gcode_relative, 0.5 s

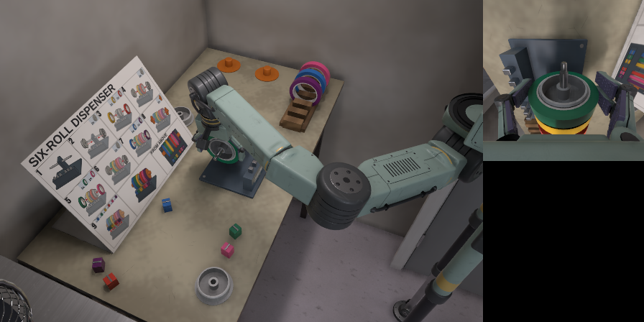R 716 263 90, 6 -17 -98, 95 31 0, 103. Base. Camera 180 765 864, 45 -49 -74, -74 -67 -1

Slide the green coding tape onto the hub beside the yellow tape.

G91 G1 X0.0 Y0.0 Z0.0 A0.0 B0.0 C0.0 S116.6
